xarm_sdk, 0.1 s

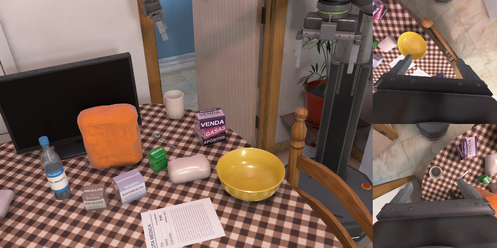R 366 -641 358, -13 22 -97, 86 50 0, 110. L 596 -69 397, 0 0 -100, 0 100 0, 110. Camera 1444 -18 761, -74 -39 -55, -42 90 -6
right.set_servo_cartesian([366.4, -641.1, 358.5, -179.9, -15.0, 120.2])
right.set_gripper_position(850)
left.set_servo_cartesian([596.1, -69.1, 397.4, 179.9, -0.1, -180.0])
left.set_gripper_position(850)

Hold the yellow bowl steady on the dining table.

right.set_servo_cartesian([366.4, -641.2, 358.3, -179.9, -15.0, 120.2])
left.set_servo_cartesian([596.1, -68.9, 397.3, 180.0, -0.1, -180.0])
